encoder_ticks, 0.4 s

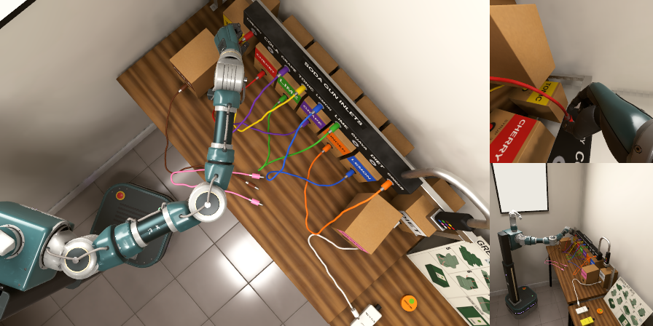R joints 90 50 -81 63 91 -42 -65, 776 -337 280, 63 -35 -69, 49 87 0, 13, tips 14 26 124, 15 65 126, 7 44 74, -10 41 65, -21 39 59. Torso joints 730. Base. Camera 343 -493 1338, 8 2 -100, 33 -94 1
3076,2615,1123,2766,3080,1574,1304,13,14,26,124,15,65,126,7,44,74,-10,41,65,-21,39,59,730,0,0,2048

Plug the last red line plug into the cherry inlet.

3076,2615,1122,2765,3080,1574,1305,11,15,29,124,15,65,126,7,44,74,-10,41,66,-21,39,60,730,0,0,2048
